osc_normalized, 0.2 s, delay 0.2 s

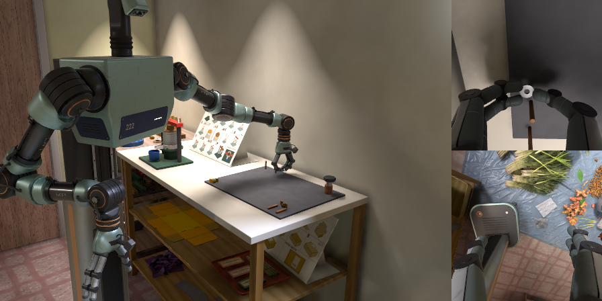R 185 -261 825, 0 -6 -100, 1 -100 6, 126, tips 0 -75 146, 12 74 147, -12 74 147. L 335 752 847, 0 0 -100, -48 -88 0, 13, tips 0 17 130, 12 -13 131, -12 -13 130. Base. Camera 839 -931 1426, -41 87 -27, 90 43 1

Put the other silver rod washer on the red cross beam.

[0.000, 0.000, 0.000, 0.000, 0.000, 0.000, -1.00, 0.000, 0.000, 0.000, 0.000, 0.000, 0.000, 0.000, 0.000, 0.000, 0.010, -0.019, 0.021, 0.000, 0.000, 0.000, 1.00, 0.000, 0.000, 0.000, 0.000, 0.000, 0.000, 0.000, 0.000, 0.000, 0.000, 0.000, 0.000]
